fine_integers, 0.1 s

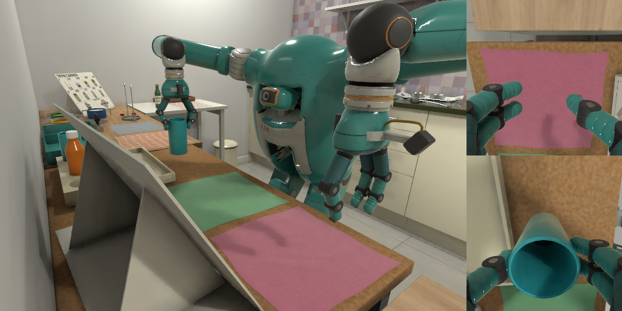R 371 -240 943, 0 0 -100, -99 17 0, 54, tips 0 -37 145, 12 33 147, -12 34 147. L 471 397 937, -1 -1 -100, 98 -20 0, 45, tips 0 31 145, 12 -30 147, -12 -30 147. Base. Camera 850 542 1138, -65 -69 -32, -73 68 1
37092,-23954,94312,-20245,23982,-22,5362,0,-3697,14529,1151,3333,14665,-1152,3418,14666,47111,39678,93738,24337,19836,-137,4468,0,3141,14530,1152,-3037,14673,-1151,-3037,14673,0,0,0

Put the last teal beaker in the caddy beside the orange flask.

36900,-24092,94378,-20228,23970,-28,3900,0,-1957,14139,1151,1943,14373,-1151,1972,14370,46901,39503,93946,24338,19831,-111,4509,0,3175,14557,1152,-3072,14679,-1152,-3072,14679,2065,1423,0
